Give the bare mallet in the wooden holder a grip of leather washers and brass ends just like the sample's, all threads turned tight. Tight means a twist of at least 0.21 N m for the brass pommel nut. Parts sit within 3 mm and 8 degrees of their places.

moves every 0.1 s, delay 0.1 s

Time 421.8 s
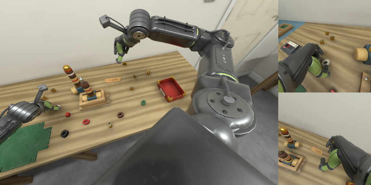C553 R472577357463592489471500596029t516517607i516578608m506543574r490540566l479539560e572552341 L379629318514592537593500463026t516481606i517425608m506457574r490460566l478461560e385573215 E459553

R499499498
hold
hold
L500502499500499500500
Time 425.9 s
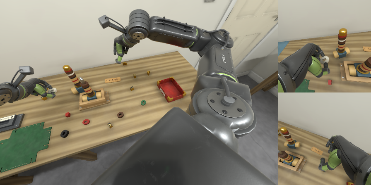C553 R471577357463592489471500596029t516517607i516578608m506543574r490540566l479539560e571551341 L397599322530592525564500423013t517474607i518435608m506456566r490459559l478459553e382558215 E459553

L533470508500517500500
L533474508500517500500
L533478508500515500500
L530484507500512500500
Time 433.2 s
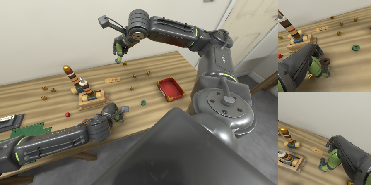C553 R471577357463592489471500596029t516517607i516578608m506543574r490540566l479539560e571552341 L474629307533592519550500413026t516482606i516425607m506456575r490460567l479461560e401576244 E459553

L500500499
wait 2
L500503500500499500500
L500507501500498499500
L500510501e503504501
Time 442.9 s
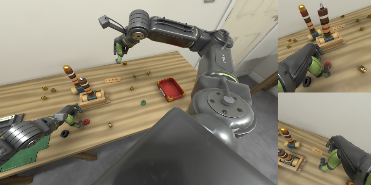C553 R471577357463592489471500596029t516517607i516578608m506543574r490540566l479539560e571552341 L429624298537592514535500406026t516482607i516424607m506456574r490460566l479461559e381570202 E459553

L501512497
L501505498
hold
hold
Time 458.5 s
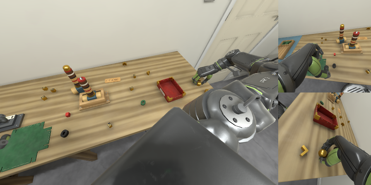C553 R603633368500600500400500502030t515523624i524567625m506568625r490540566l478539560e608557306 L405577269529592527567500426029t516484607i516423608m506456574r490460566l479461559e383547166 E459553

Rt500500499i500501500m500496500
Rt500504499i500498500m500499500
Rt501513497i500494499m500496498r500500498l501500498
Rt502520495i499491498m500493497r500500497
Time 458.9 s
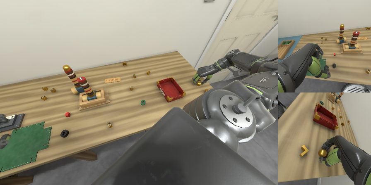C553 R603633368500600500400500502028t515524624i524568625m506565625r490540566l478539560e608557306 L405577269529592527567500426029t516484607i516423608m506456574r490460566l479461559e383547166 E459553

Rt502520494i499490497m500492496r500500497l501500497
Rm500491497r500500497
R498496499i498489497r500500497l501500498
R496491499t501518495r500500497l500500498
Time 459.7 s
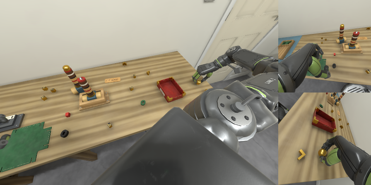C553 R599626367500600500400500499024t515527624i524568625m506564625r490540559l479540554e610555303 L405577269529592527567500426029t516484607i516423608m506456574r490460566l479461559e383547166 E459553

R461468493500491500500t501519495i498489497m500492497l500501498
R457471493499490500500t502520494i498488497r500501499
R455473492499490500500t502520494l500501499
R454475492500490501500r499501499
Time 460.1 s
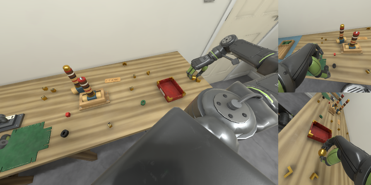C553 R583613364501600500401501486023t515528624i524568625m506564625r490541557l478541552e612552299 L405577269529592527567500426029t516484607i516423608m506456574r490460566l479461559e383547166 E459553

R453476492500490501500
R453476492500490500500
R453477491499490500500
R452479491499490501500e491503517
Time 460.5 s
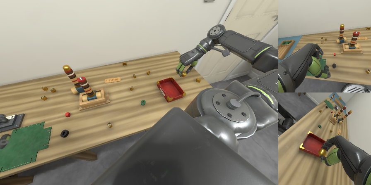C553 R563602361501600501404501471023t515528624i524568626m506564625r490542556l478542551e610551303 L405577269529592527567500426029t516484607i516423608m506456574r490460566l479461559e383547166 E459553

R451479492500490501500
R452479492500490500500
R452480491500490500500
R452481491500491500500
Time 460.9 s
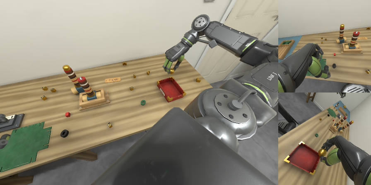C553 R542593357500600500410500457023t515528624i524568626m506564625r490542556l478542551e605551312 L405577269529592527567500426029t516484607i516423608m506456574r490460566l479461559e383547166 E459553

R451482491500491501500
R451482491500490501500
R452482490500490500500
R452483491500490500500
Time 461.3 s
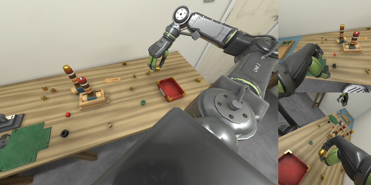C553 R521586353500600500417500444023t515528624i524568626m506564625r490542556l478542551e595549324 L405577269529592527567500426029t516484607i516423608m506456574r490460566l479461559e384547166 E459553

R451484491500490500500
R451484491500490501500e460492527
R451484491500490501500e459490524
R451485490500491500500e455490522
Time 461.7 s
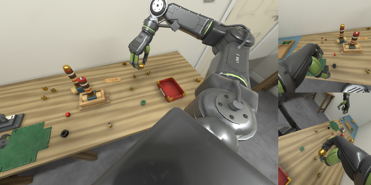C553 R499579349500600500427500432023t515528624i524568626m506564625r490542556l478542551e579546337 L405577269529592527567500426029t516484607i516423608m506456574r490460566l479461559e384547166 E459553

R451487490500491500500e452489519
R451487490500490501500
R451488490500490501500
R451489490500490501500
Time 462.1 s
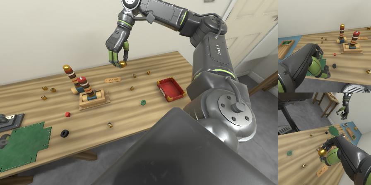C553 R477573345501600500438500422023t515528624i524568626m506564625r490542556l478542551e558542345 L405577269529592527567500426029t516484607i516423608m506456574r490460566l479461559e384547166 E459553

R451491490501490500500
R451492490501490500500e443492500
R451494490500490501500e443491495
R451497491500491501500
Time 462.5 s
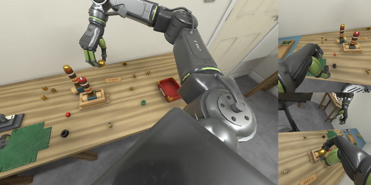C553 R455570341501600500451500413023t515528624i524568626m506564625r490542556l478542551e533539347 L405577269529592527567500426029t516484607i516423608m506456574r490460566l479461559e384547166 E459553

R453501491501491500500
R456505492501491501500
R464509493500493501500
R473512494500495500500
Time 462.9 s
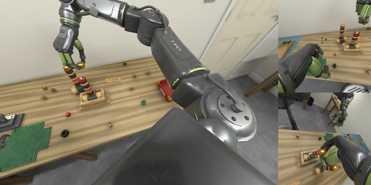C553 R434570337500600500464500407023t515528624i524567626m506564625r490542556l478542551e509537341 L405577269529592527567500426029t516484607i516423608m506456574r490460566l479461559e384547166 E459553

R482513496501497501500
R490513498501498501500
R495510500t501519494i498487496r500501499
R498506500
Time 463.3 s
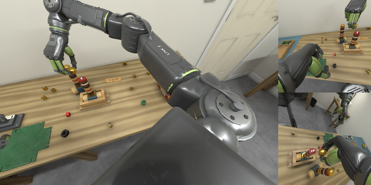C553 R425576335500600500469500405023t515528624i524568626m506564625r490542556l478542551e497540335 L405577269529592527567500426029t516484607i516423608m506456574r490460566l479461559e385547166 E459553

R499503499
hold
hold
hold
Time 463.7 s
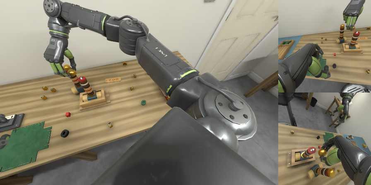C553 R423579335500600500469501405023t515528624i523567625m506564625r490543556l478542551e496541334 L405577269529592527567500426029t516484607i516423608m506456574r490460566l479461559e385547166 E459553

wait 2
R504498500
hold
R503499500
hold
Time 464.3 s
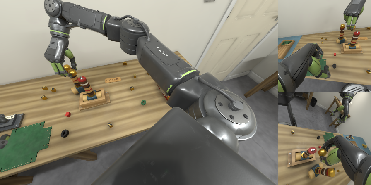C553 R424579335500600501469501405023t515528624i523567625m506564625r490543556l478542551e497541335 L405577269529592527567500426029t516484607i516423608m506456574r490460566l479461559e385547166 E459553

hold
R503499499
R508499498e506497505
R513499496e515497508
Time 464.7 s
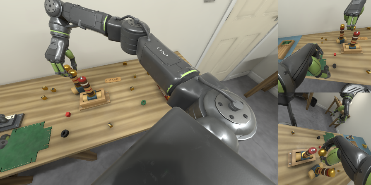C553 R425579335500600500469501405023t515528624i523567625m506564625r490543556l478542551e497541335 L405577269529592527567500426029t516484607i516423608m506456574r490460566l479461559e385547166 E459553

R517500495
R518501494
R513500496
R508502498
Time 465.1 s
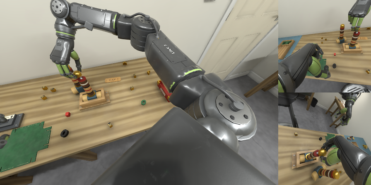C553 R431579333500600501469501405023t515528624i523567625m506564625r490543556l478542551e505541340 L405576269529592527567500426029t516484607i516423608m506456574r490460566l479461559e384547166 E459553

R504504499499500500500
R502504499
R502504499
R502504500
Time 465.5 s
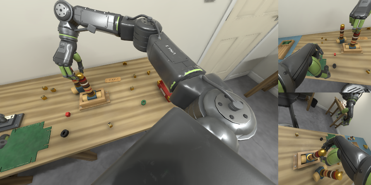C553 R432581333500600500469500405023t514528624i523567625m506564625r490543556l478542551e507542341 L405576269529592527567500426029t516484607i516423608m506456574r490460566l479461559e384547166 E459553

R502503500
R502502499
hold
R502501500
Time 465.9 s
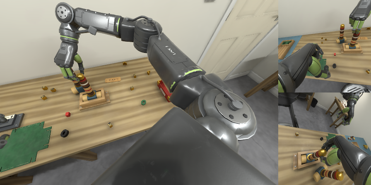C553 R432582333500600500469500405023t514527624i523567625m506564624r490543556l478542551e508543341 L405576269529592527567500426029t516484607i516423608m506456574r490460566l479461559e384547166 E459553

hold
hold
R502501500500522500500t503519494
R502501501500544499500e543494514
R503501501500552500500
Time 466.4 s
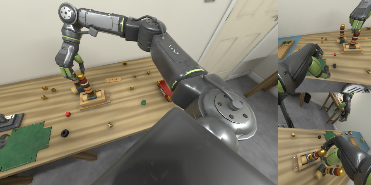C553 R432582333500600500449500414023t514527624i523567625m506563624r490543556l478542551e512543343 L405576269529592527567500426029t516484607i516423608m506456574r490460566l479461559e385547166 E459553

R503502500500551500500
R503501500500547500500e531477502
R502501500500543500500
R502502500500541500500
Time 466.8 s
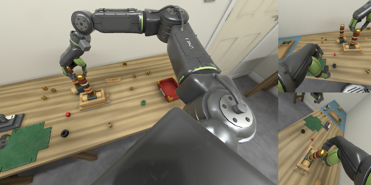C553 R432583333500600500405500470023t514527624i523567625m506564624r490543556l478542551e528536346 L405577269529592527567500426029t516484607i516423608m506456574r490460566l479461559e384547166 E459553

R502502499500540500500e503472493
R502502499500539500500
R502502499500540499500e489489495
R502502499500544499500e480497496
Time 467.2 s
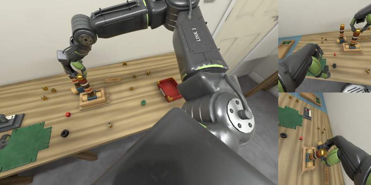C553 R432583333500600500404500528023t514527624i523567625m506564624r490543556l478542551e530525344 L405577269529592527567500426029t516484607i516423608m506456574r490460566l479461559e384547166 E459553

R502502499501548499500
R501502498501552499500t504520495
R501502498501554499500
R501502499501554499500e453490479
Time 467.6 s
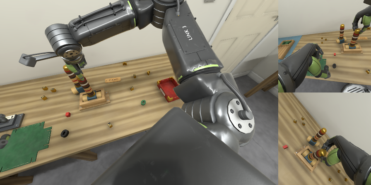C553 R433583333500600499448500585023t514527624i523566625m506563624r490543556l478542551e519521340 L405577269529592527567500426029t516484607i516423608m506456574r490460566l479461559e384547166 E459553

R501502499500554500500e454490475
R500502499501554500500
R500502499501547499500
R501501499500527499500
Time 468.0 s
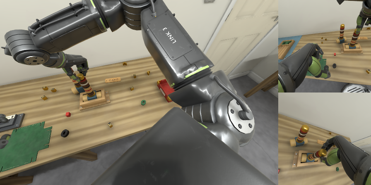C553 R433583333500600500524500597023t514527624i523566625m506563624r490543556l478542551e500518331 L405577270529592527567500426029t516484607i516423608m506456574r490460566l479461559e384547167 E459553

hold
hold
Rt505521494
hold
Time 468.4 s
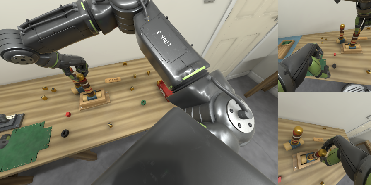C553 R433583332500600500538500592023t514527624i523566625m506563624r490543556l478542551e495520328 L405577270529592527567500426029t516484607i516423608m506456574r490460566l479461559e384547167 E459553

Rt505520495m500494498
R500502500t502510498i499495499m500497499
Rt499500500i500501500m500501500
Rt500498500i500502500m500502500
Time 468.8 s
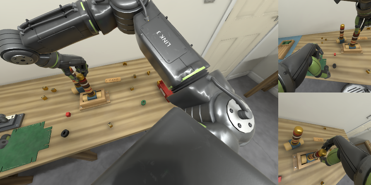C553 R433583332500600500538500592024t514526624i523567625m506564624r490543556l478542551e495520328 L405577270529592527567500426029t516484607i516423608m506456574r490460566l479461559e384547167 E459553

Rt500496500i500504500m500504500
Rt501492500i500508500m500510500r500499502l500499502
Rt501493500i500506500m501511500r500499504l501498503
Rt501496500m501507501r500497505l501498505
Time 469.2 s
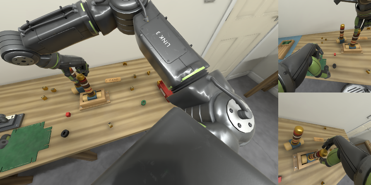C553 R433584332500600500538500592038t514520624i523574625m506572625r490542557l478541552e495520328 L405577269529592527567500426029t516484607i516423608m506456574r490460566l479461559e384547166 E459553

Rm500501501r500499506
Rt501500500r500500504
Rm500499500r500501503l500500502
Rr500500502
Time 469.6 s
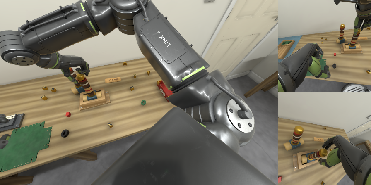C553 R433584332500600500538500592042t515518624i523575625m506575626r490541564l478539557e495520328 L405577269529592527567500426029t516484607i516423608m506456574r490460566l479461559e384547166 E459553

Rr500500502l500500502
hold
R502500500500486500500r500500501l501500501e509495504
R503502501500464501500l501500501
R503501501500450501500
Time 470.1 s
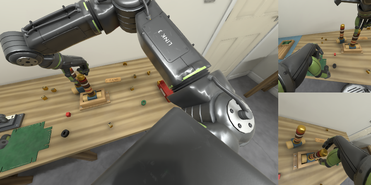C553 R433584332500600500523500597042t515518624i523575625m506575625r490541566l479539559e497519329 L405577269529592527567500426029t516484607i516423608m506456574r490460566l479461559e385547166 E459553

R503500501500446500500e543499521
R502499500499445500500
R501499500499445500500e546510519
R501499500500448501500
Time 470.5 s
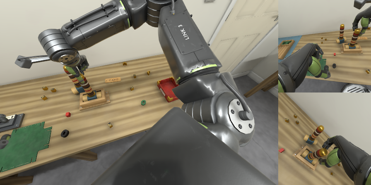C553 R433584332501600500444501583042t515518624i523575625m506575625r490541566l479539560e515519338 L405577269529592527567500426029t516484607i516423608m506456574r490460566l479461559e384547166 E459553

R501499500500453501500e533511511
R501499501499456501500
R500498501499460501500
R500499501499462501500e509517506
